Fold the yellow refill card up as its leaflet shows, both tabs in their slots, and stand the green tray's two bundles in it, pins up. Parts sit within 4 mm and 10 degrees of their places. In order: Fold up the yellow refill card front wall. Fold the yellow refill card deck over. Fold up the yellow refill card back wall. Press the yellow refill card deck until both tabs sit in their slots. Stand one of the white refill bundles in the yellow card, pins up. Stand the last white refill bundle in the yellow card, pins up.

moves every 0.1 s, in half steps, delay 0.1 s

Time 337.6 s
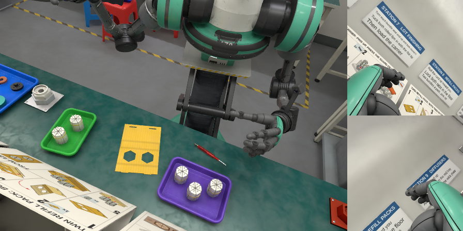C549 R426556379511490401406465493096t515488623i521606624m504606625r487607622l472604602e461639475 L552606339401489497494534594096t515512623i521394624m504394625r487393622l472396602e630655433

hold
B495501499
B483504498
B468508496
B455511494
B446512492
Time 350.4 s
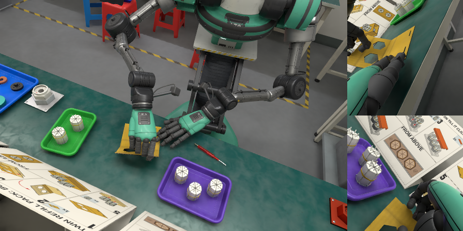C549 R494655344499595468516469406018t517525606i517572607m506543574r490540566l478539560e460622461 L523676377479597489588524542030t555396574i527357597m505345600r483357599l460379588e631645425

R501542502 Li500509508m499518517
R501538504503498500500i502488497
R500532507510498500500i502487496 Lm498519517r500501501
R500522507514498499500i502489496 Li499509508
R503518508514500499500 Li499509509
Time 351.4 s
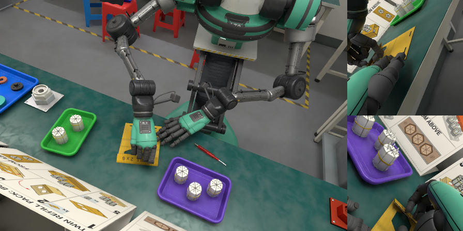C549 R494665349499599489516489402013t517525606i518564606m506543574r490540566l478539560e462621457 L523675378479597489588524541029t555396574i527358598m504346601r483356599l460379588e631646425

R499510506522500499500i499503502 Lr499499499
R499510506514500499500 Li500507507
R500508503507500500500i499503501 Lm499520517
R499502496i499502501
R498492487496500501500i499502501
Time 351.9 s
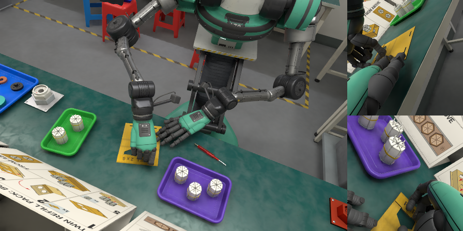C549 R495666350500600500516500401015t517525606i517567607m506543574r490540566l478539560e463621454 L523675378479597489588524541029t555396574i527358598m504346601r482355597l460379588e631646425

R498486477490500500500
R497486472487500500500i499502501 Ll500501500
R498492467490500500500 Li500506507
R497500465493500500500
R496504468497502500500 Ll499496495
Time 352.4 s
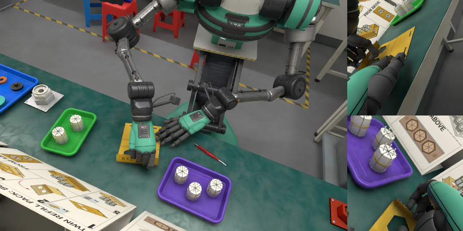C549 R494663344500600492516492402016t517525606i517569608m506543574r490540566l478539560e464621452 L523675377479597489588524541029t555396574i527357598m504346601r482355597l461382591e631646425

R491504474500508500500i500499499 Li500506506m498520518
R489500481500510500500 Li500507507
Li500506506m498521518
hold
hold
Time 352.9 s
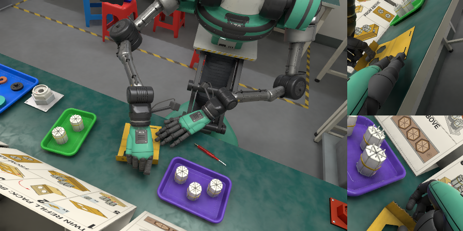C549 R493664340499600491511491401016t517525606i517568607m506543574r490540566l478539560e466621449 L523675378479597489588524541029t555396574i527357598m504346601r482355597l460380588e631646425

Li500505505
hold
R498504494 Lm499521519
Lm499522519
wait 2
R501508502514500499500t500498500i500503500
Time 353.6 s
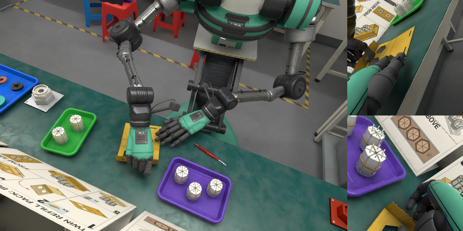C549 R493664340499600491511491401016t517525606i517568607m506543574r490540566l478539560e467621449 L523675378479597489588524541030t555396574i527357597m504346601r482355597l460379588e631646425

R503512508529498499500t499494500i499506500 Lm499523519
R506514508535496497500
R507512510533496498500t500496500
R505508516527498500500t500499500 Li500504505m499523519
R501506522520500500500
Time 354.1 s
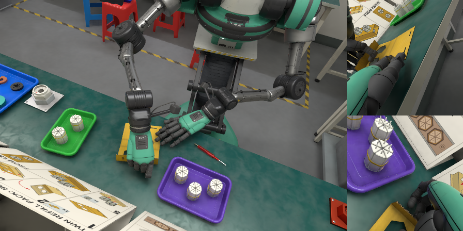C549 R494666343501599515514514402024t516519606i516574607m506544574r490540566l478539560e471618441 L523675377479597489588524541029t555396574i527357597m504346601r482355597l460379588e631646425

R500504520512500499500 Li500504504
R498502511507500500500 Li500503504m499523520
R499494506507500500500
R500488503510500500500
R499480506507500500500
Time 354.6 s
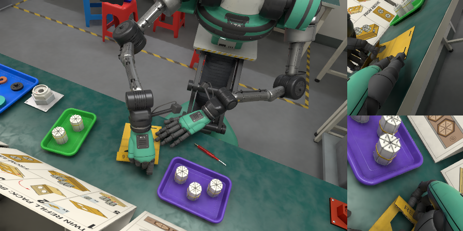C549 R494666347501597523514523404024t516519606i516575607m506544574r490540566l478539560e471617440 L523676378479597489588524541030t555396574i527356597m504346601r482355597l460379588e631646425

R499478508506500501500 Li500504503m499524520
R498478511502500499500 L507530500i500504504
R499482516497500500500 Li500504503m499525520
R499484523493500500500i500499500 Li501503502
R499484528488500501500e465498541 Li500503502
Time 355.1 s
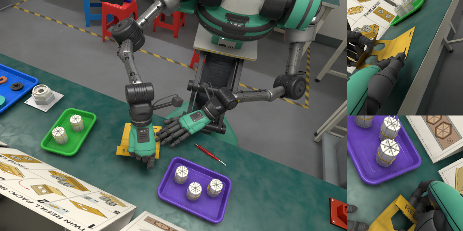C549 R494659351501597525514525404025t516520606i516575607m506544574r490540566l478539560e468616443 L523675377478597489588524541029t555396574i527358599m504347602r482355597l460379588e631646425

R499486528487500500500 Li500502501l500501500
R500488527486500498500i500498500 Li500501500
R500494527487500500500m499499500 Li501500498
R499496528487500500500 Li501499497m499523519l499496495
R500498527490500500500i500496499 Li501499496
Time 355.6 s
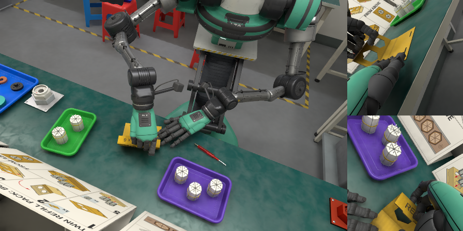C549 R495656357500599514513514402025t516520606i516576608m506543574r490540566l478539560e461616452 L523675377478597489588524541029t555396574i527358599m505347602r482355597l461382591e631645425

R501500524494500499500i501496499 Li501498495
R499502516m500501501 Li500498495m498524520
R497502502 Li500497495
R493496483 Li499500501
R487488465504500499500i500498500 Li499502504
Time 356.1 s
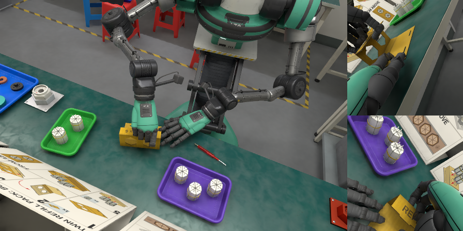C549 R495655361500600509514509401024t516520606i517574607m505543574r490540566l478539560e458616457 L523676377479597489588524541031t555396574i527354592m504345600r482355597l460380588e631645425

R482474459507500500500m501500500 Lm499526522
R482466456509500498500 Li500502503
R482464456i499500500
R482472456503500500500i499502500
R481486451i500502500 Li500501502m499527522
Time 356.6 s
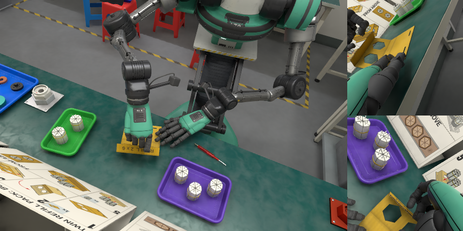C549 R491647352501599514514514402023t516519606i517572607m506543575r490540566l478539560e463612446 L523676377479597489588524541031t555396574i527356595m504345600r482355597l460379588e631645425

R483498450
R489504466i500501500 Li500502503m499528523l500498497
R494504485 Li500502502
Li500501501
Li500501501m499528523
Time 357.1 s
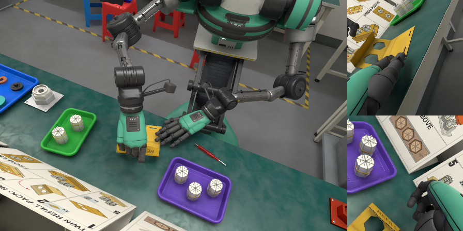C549 R488646344501599514514514402024t516519606i516574608m506543575r490540566l478539560e466611441 L523676377479597489588524541030t555396574i527356596m504346601r482355597l461380588e631645425

Li500502502
Rt501498504i500503506m500500504r500500501
Rt501491513i500513515m499503520r500498511l501499504 Lm499529523
Rt502480517i501524516m498525542r498512540l501500525 Li500502502
Rt498473512i503526509m498548544r497542553l497524545 Li500502503
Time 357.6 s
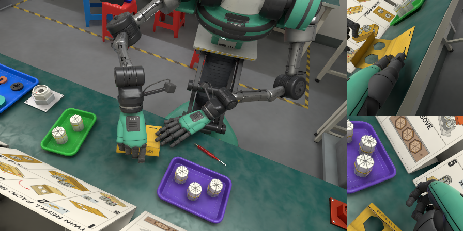C549 R488646344501599514513514402042t518510619i516589622m505547597r490538581l480537567e466611441 L523675377479597489588524541030t555396574i527356596m504346601r482355597l461380588e631645425

Rt499478504i505516502m499558529r496568541l492558540
Rr499549518l492563517
Rt499495500i502502500m500520501r501524501l497539498 Li500501502
Rr501510498l500515493 Li500501501
Rt499499500
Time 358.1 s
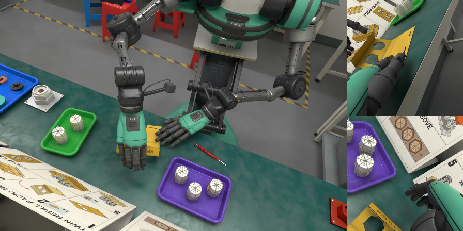C549 R488646344501599514513514402096t516488623i521606624m504605626r488599623l473597606e466611441 L523675377479597489588524541030t555396574i527356597m504346601r482355597l461379588e631645425

Rl499506497
R500506503500504500500t500509501i500495501m500496499r500495500l499493503 Lm499528522
R505514514501512502500t500512501i500490501m500490499r500488500l500489505
R508522524500520503500t500512501i500488501m500489500l500491504
R509524528501522504500t500512500i500488500m500487500r500489500l500493502 Lm498527521
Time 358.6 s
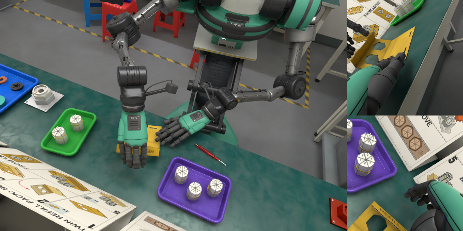C549 R489648347500599514506513401083t515499624i521596625m504597625r488596622l472591608e465613444 L523675377479597489588524541029t555396574i527357598m504347602r482355597l461379588e631645425

R507530520510518503500t500506500i500488500m500487500r500489500l500495501
R504540505523510501500t500506500i500495500m500495500r500496500l500497500 Li500501499
R500546497534504499500t500505500i500495500m500495500r500496500 Li500501499
R500538500536500498500t500505500i500499500m499500500r500498500 Li500500498m499526520
R501524512530500500500t500501500m500498500r500499500l499506498 Li500499497
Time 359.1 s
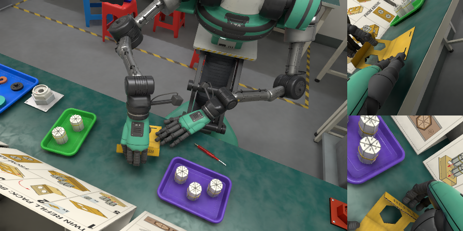C549 R490657351501594533497533406062t515509624i521585625m504586625r488586622l473584611e470613439 L523675377479597489588524541029t555396574i526357598m504347602r482355597l461379588e631645425

R500512527520500500500t500503500i500498500m500499500r500498500l499503498 Li500498496m499526520
R499506536513500500500t499500500i500499500 Li501498495
R499504536m500499500l499502499e478500524 Li501497494
R499504533499500498500t500499500l499503498 Li501497493
R498504531492500499500l499504498 Li500500499
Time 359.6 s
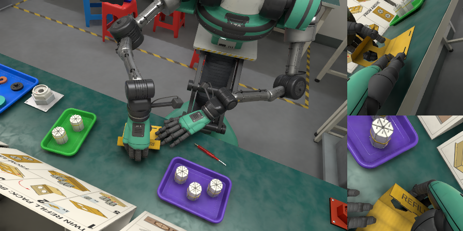C549 R490659359501591541497541409059t515510624i521584625m504585625r488585622l473584611e467613442 L523676377479597489588524541031t555396574i527354592m504346601r482355597l461379588e631645425

R500500527487500500500l499504498 Li500502503m499527522
R501492522481500501500l499504497 Lm499528522
R499486518476500501500l499504497 Li500502504
R498482521472500499500l499503497 Li499502503
R499482528467500499500m500496500l500501500 Li500501502m499528523
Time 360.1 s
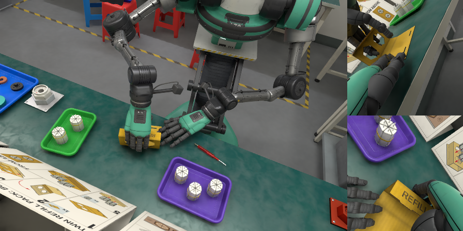C549 R490656365500597524497524403061t515509624i521584625m504588626r488585622l472588608e459615455 L523676377479597489588524541030t555396574i527356596m505346601r482355597l461379588e631645425

R499484536466502501500l500498501 Ll500501500
R500490540467502499500m500494499 Li500501502
R499498543468500501500m500493499l500499501
R501506542471500501500m500492499 Ll499496495
R501508534477500499500m500492499
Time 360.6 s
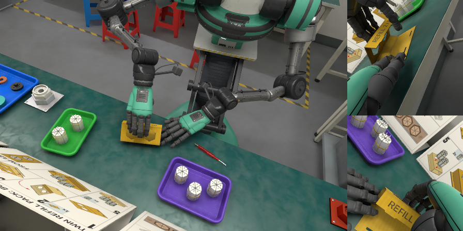C549 R491654374499600494497494400061t515509624i521584625m504586625r488585622l472587609e450610475 L523675377479597489588524541030t555396574i527356597m504346601r483354597l461382591e631645425

R500506527484500499500 Li499501501m499528522
R499506518490500500500
R498506514492500499500
R498506511492500499500 Li500501501m499529522
R500508513493500500500m501498500 Lr500499499
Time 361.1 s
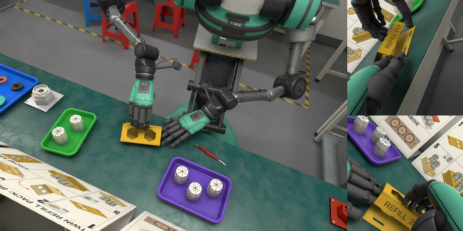C549 R491654379499598482497482402059t515509624i521584625m504582625r488585622l472587609e447605484 L523675377479597489588524541030t555396574i527356597m504346602r482355597l461379588e631645425

R498510511493500500500
R499512508493500500500m501499501 Lr500501500
R500512507494500499500
R499512506494500499500
R500512503m500498500
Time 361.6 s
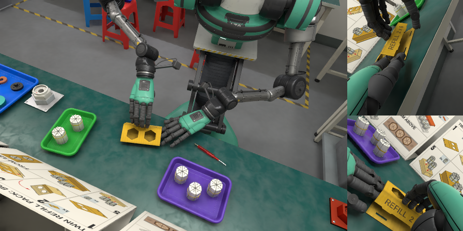C549 R491656381499597475497475403060t515509624i521584625m505584626r488585622l472587609e446603488 L523675377479597489588524541029t555396574i527357597m504347602r482355597l461379588e631645425

R498512501497500500500
hold
Rm499497499
hold
hold
R500498490506504501500
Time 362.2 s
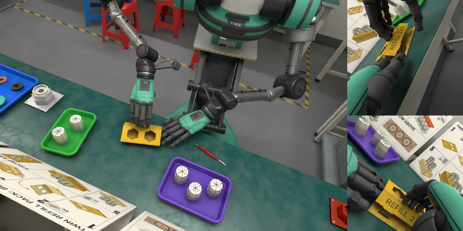C549 R491657382499596474497474404060t515509624i521584625m504585625r488585622l472587609e446602488 L523675377479597489588524541030t555396574i527357597m504346602r482356597l461379588e631645425

R501492482510508500500 Lm499528522
R501484472512506499500
R499482468514502499500
R497480462519500499500m501500500
R496482458523500498500 Li501500501
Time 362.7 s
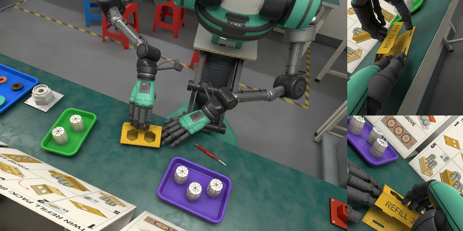C549 R491653376499599485494485401059t515509624i521584625m504582625r488585622l472587609e448609480 L523675377479597489588524541030t555396574i527357597m504346602r482356597l461379588e631645425

R497484452523500498500m501501501
R498490450524500499500 Lm499527522
R498498450522498499500m500501501 Li500501500l500501500
R496504451522498499500 Li500501501
R495510456520500500500 Li500500499l500501500
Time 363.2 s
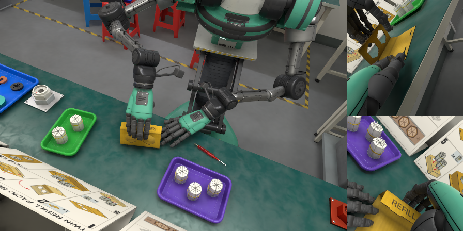C549 R491651366500600504494504400060t515509624i521584625m504584626r488585622l472587609e454614466 L523675377479597489588524541030t555396574i527356596m505346601r482356597l461380589e631645425

R496510458519500499500m500501499 Li500501501l499496495
R497512465517500500500 Lm498528522
R497510472514500499500 Li499502502
R498506484 Lm498529523
hold
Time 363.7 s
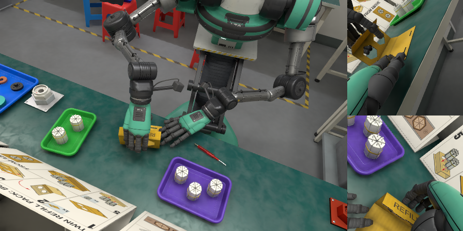C549 R490653358501598519494519402060t515509624i521584625m504585625r488585622l472587609e461615451 L523675377479597489588524541030t555396574i527357596m504346601r482356597l461380588e631645425

Li500502503
Lm499529522
L507528500
R498496497500502500500 L506514498i500502502
R498486497497502500500 L503500498
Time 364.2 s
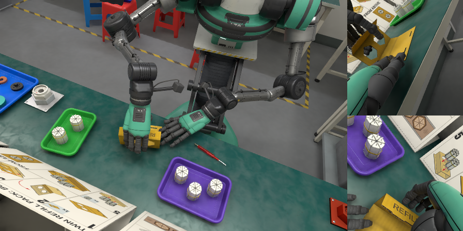C549 R490653358501598519494519402060t515509624i521584625m504585625r488585622l472587609e461615451 L523675378479597489588524541029t555396574i527357597m504347602r482356597l461379588e631645425

R498474497491502502500e489488508 L502494496
R500468500487500502500 L503492498i500499499
R502466506486500501500 L504492499i500498498m499524516
R503468510486500501500 L504496502m499522514
R500472517483500500500 L508502504506500491500m499517511
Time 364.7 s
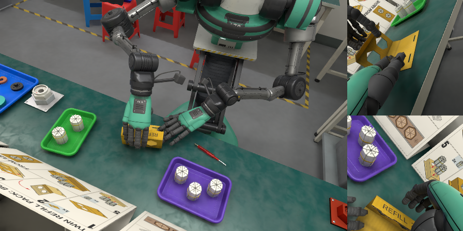C549 R490645359500600508493508401060t515509624i521584625m504585625r488585622l472587609e458613455 L523670377483598491589519542022t555396574i527357597m504362615r482356597l461379588e629644423

R501478524483500500500 L510508507505502494500m500513508
R501488529483500500500 L510516507m500509506
R501494529486500501500 L506524505m501506504
R502502526488500501500 L505532504m502504503
R501508522490500500500 L507540502m502504503
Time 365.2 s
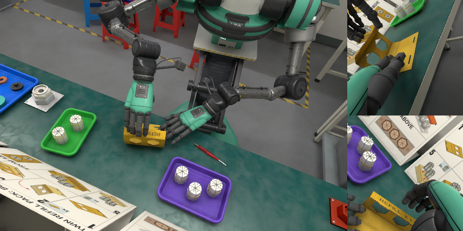C549 R490642364499600495493495400060t515509624i521584625m504585625r488585622l472587609e453612464 L524670378482598491589520541023t555396574i527357597m502360614r482356597l461379588e630644423

R501510514 L507550502m503504503
R498510507494500499500 L507556502m503505505
R498508501 L505550504m503506506
R497504500500500500500 Lm502508509
R498502497 Lm502510510r500501501
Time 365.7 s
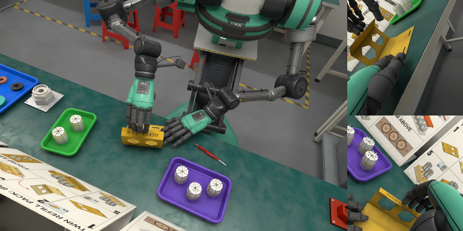C549 R491643367499599489493489401060t515509624i521584625m504585625r488585622l472587609e451611470 L525676378479597489588523541032t555396574i527355595m504344599r482355597l461379588e632646426

Lm503510511
Lr500501502
R500504497 Li500504504m503513514
R506512498497500500500 Li500504505m503514515
R510520497 Li500505506m503515516l500501500
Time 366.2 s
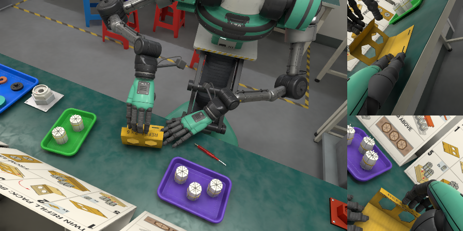C549 R491644367499599489493489401060t515509624i521584625m504585625r488585622l472587609e451611470 L525676378479597490588523541033t555396574i527354593m504343597r482354596l460379588e633646426

R507526500 Lm503516516
R501528502 L501524502508502484500i500506507m503516517r500502502
R498528504 Lm503517517r500502502l499496495
R498524501m500499501 Li500506507m503518517
R498518491 Lm503517517
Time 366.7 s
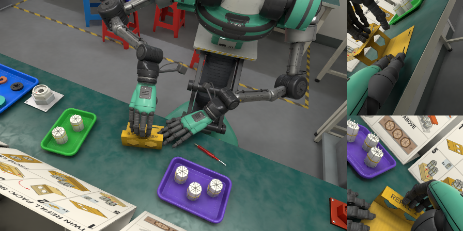C549 R493649368499599488493488401061t515509624i521585625m504585625r488585622l472587609e452613471 L525676378479597489588523541031t555396574i527355595m504344599r482355597l461380589e632646426

R497514482504500499500 Li499506507m503518517
R497510475507500500500 Lm503518517r501501502
R496508471507500500500 Lm503519518
R495510466507500500500 Li500505506
R495514464510500500500 Li500505505m503519518
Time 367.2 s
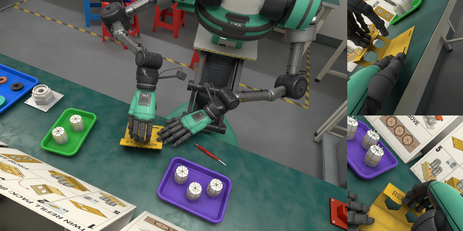C549 R492652362499600492493492401060t515509624i521584625m504584626r488585622l472587609e455616465 L525676378479597489588524541031t555396574i527356596m504345600r483356598l461379588e632646426

R497520462512500499500m499500499 Lm503520518r500502502
R497524465514500499500
R497528472516500498500 Li499506506
R496528478516500498500 L502530503m503520518r500500499
R498528487514500499500 Lm503521518
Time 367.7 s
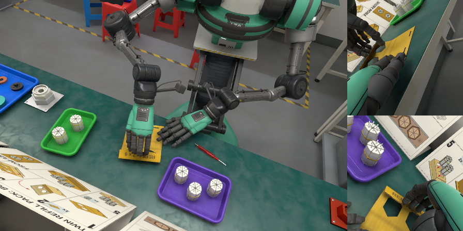C549 R492657355501600505493505400060t515509624i521584625m503585625r488585622l472587609e461618455 L524676378479597489588524541030t555396574i527357597m504346601r483356599l461379588e632646426

R497526492513500500500m500499501 Lr500499499
R499522498512500499500
R498518501509500498500m501499501
R498512501506500498500
R497508500 Lm504521518
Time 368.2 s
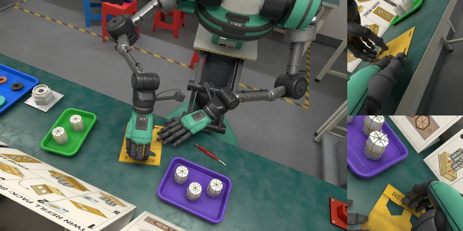C549 R492661355501599513493513401060t515509624i521584625m504584625r488585622l472587609e463619452 L524675378479597489588524541030t555396574i527357597m504346601r482355598l460379588e632646426

hold
hold
L502514503m504521519
R500510500503500500500 L501498502
L497490500
L497488500i500503503
